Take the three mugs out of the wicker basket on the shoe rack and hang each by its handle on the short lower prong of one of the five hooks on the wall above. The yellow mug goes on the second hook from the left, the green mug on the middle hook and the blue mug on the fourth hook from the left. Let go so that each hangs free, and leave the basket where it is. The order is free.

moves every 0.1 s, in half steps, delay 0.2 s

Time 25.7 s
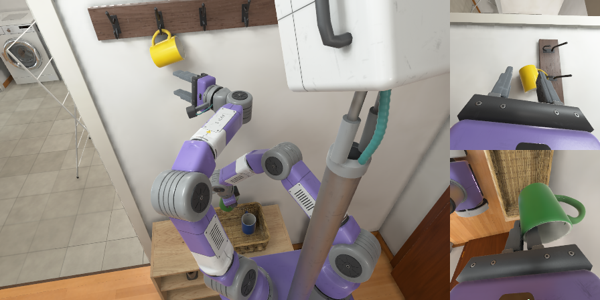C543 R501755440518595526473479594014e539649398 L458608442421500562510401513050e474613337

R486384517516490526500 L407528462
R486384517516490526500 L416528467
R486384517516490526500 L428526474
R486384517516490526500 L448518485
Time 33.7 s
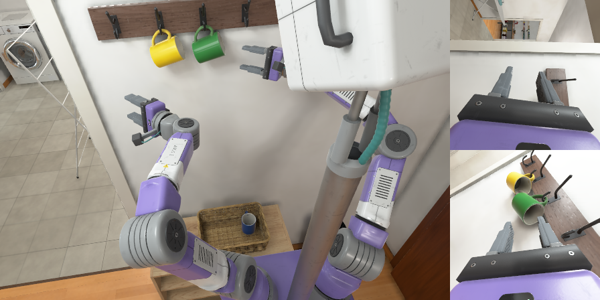C543 R512604472410496543513403519051e612635397 L425618429421500562510401513050e464618318

R501572497487514480500
R499586494484516474500
R501594493481516471500
R502600495481516471500
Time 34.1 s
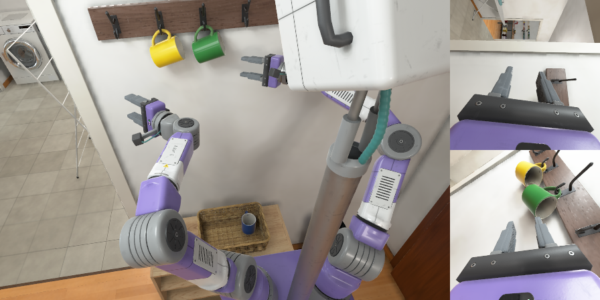C543 R512614472413507549506403525034e612631392 L425618429421500562510401513050e464618318

R505602496481518471500
R506602493481518471500
R505598491481518471500
R506600493481518471500e463484490
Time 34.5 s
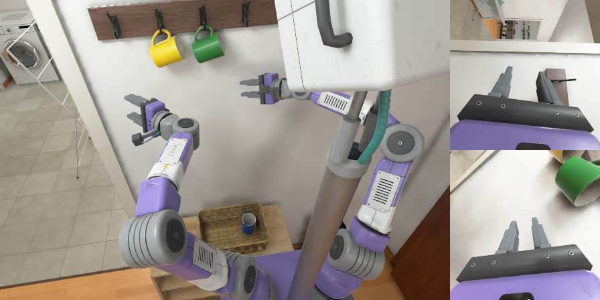C543 R512638471425534557488409540030e605621381 L425618429421500562510401513050e464618318

R506602493481518471500e462490499
R508606492481520471500e460494504
R507606491481518471500e456498508
R507606491481518471500e453502516
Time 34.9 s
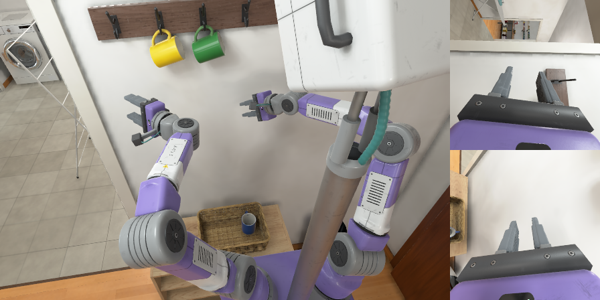C543 R513656469440554559477418552030e599619380 L425618429421500562510401513050e464618318

R506604489481518471500
R506606489482518473500
R506610489482518473500
R508610488481518471500
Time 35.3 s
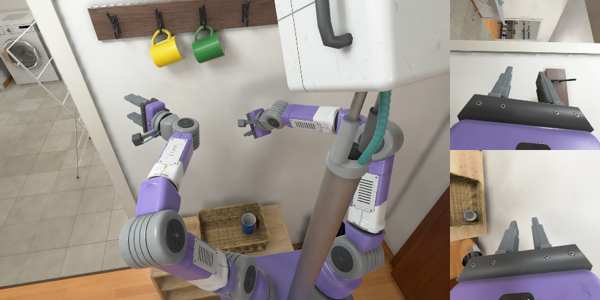C543 R514679467461572557469431566030e590619383 L425618429421500562510401513050e464618318

R508610488481518471500
R505610487481518471500
R505612487482518473500
R507612486482518473500e434552544
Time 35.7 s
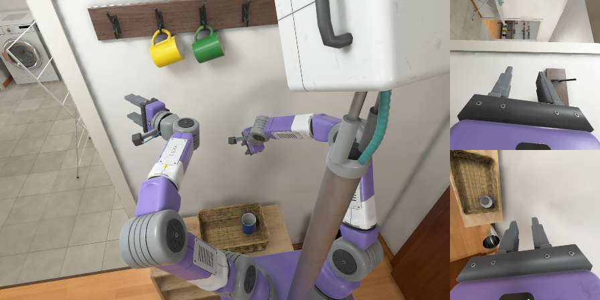C543 R516703465484585550466448579030e577623390 L425618429421500562510401513050e464618318

R507610486482516473500e437560545
R507610486482516473500e433568542
R506608484482516473500e432576538
R506608484483516475500e434584535
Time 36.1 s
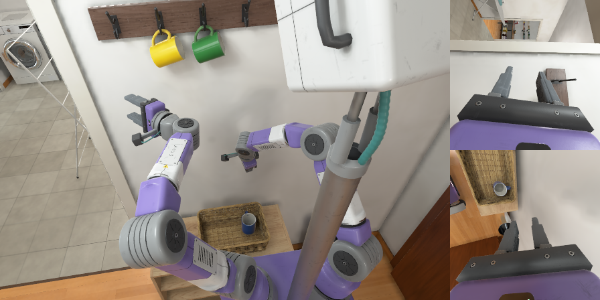C543 R517727462508592538469466589030e562634399 L425618429421500562510401513050e464618318

R504608485484516474500e437594531
R504608485485516476500
R504606485485514476500
R505594487487512480500
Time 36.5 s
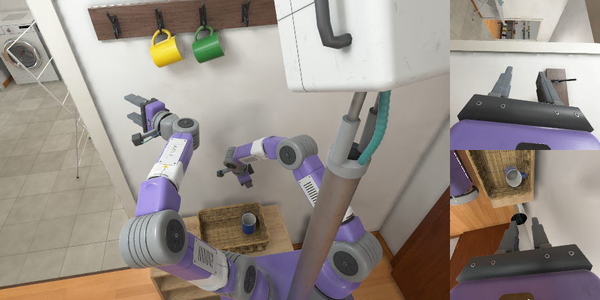C543 R519750459530592523475484596030e548652406 L425618429421500562510401513050e464618318

R503578488488510483500
R503554492493508488500
R502534495495506493500
R499514498
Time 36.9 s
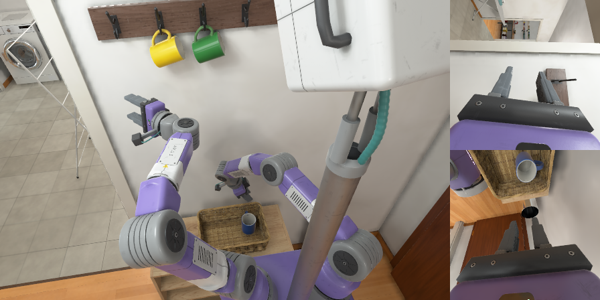C543 R520770456546588510483497598030e538674410 L425618429421500562510401513050e464618318

hold
R500500500
R500500500
hold
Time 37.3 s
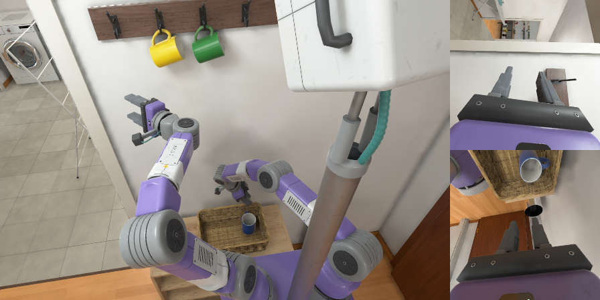C543 R520774455549587507486500599030e537681410 L425618429421500562510401513050e464618318

R500506500e501508502 L500506500e504504500
R500518500e501520502 L500518500e504516500
R500532500e501534502 L500532500e500532500
R500542500e500542500 L500542500e500540500
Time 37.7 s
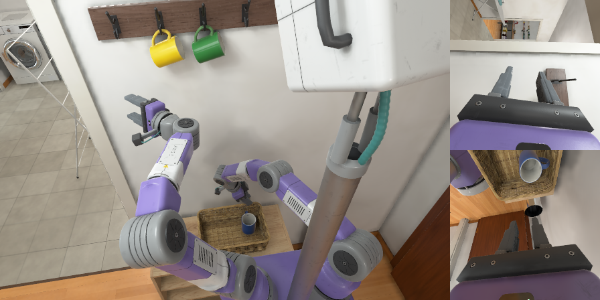C543 R520775455549587507485500599030e537681410 L425619429421500562510401513050e464618318

R500552500e498550501 L498552501e500542500
R500550500e497550499 L500550500e500542500
R500544500e500546500 L500544500e500542500
R500540500e500542500 L500540500e500542500
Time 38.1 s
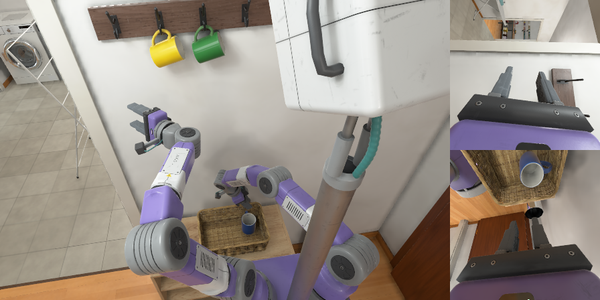C543 R520784455549587507485500599030e537690410 L425628429421500562510401513050e464626318

R500540500e500542500 L500542500e500542500
R500542500e500542500 L500542500e500542500
R500542500e500544500 L500542500e500542500
R500542500e500544500 L500542500e500542500
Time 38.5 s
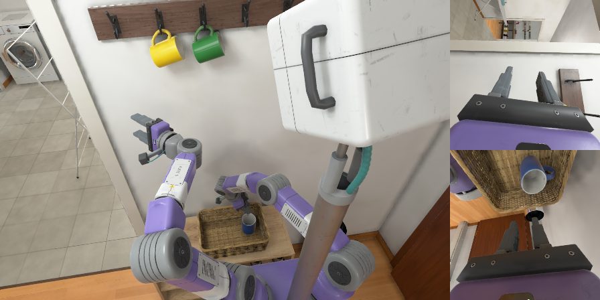C543 R520794455549587507485500599030e537701410 L425638429421500562510401513050e465637318

R500544500e500544500 L500544500e500542500
R500542500e500542500 L500542500e500542500
R500542500e500542500 L500542500e500542500
R500540500e500542500 L500540500e500542500
